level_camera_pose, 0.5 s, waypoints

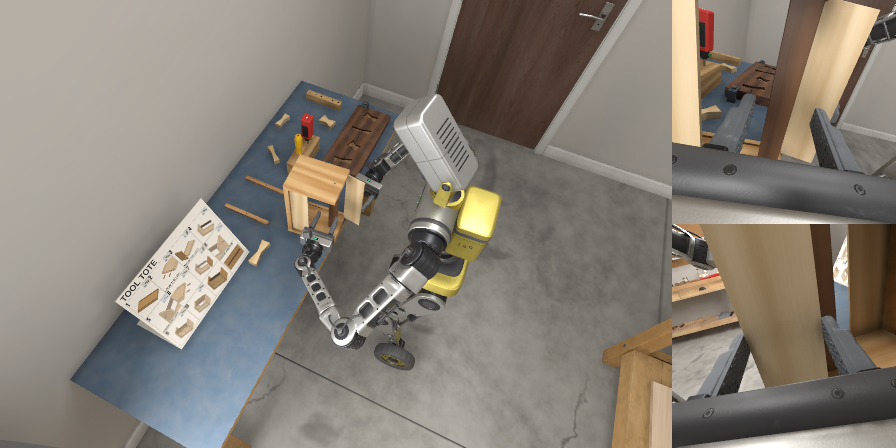R 107 1346 924, -54 -1 -84, -84 -1 54, 71. L 3 1297 823, 34 0 94, 94 0 -34, 56. Base. Camera 1473, 2 85 52, 100 -3 0
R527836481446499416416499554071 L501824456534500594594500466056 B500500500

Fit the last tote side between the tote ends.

R525836484464500407407499536062
